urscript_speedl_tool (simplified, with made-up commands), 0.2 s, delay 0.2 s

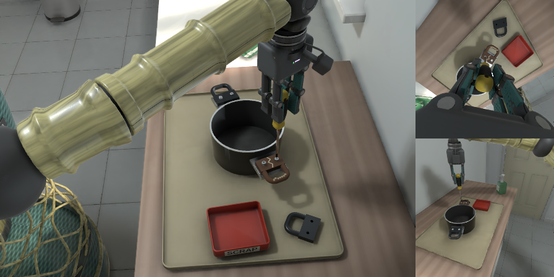R 106 596 636, 0 100 0, -81 0 -58, 27. Camera 836, -4 73 68, 100 5 0

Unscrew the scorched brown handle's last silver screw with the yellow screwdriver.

speedl(in_tool([0.005, 0.001, 0.002, 0.03, 0.02, 2.02]), a=5)
rq_move(215)
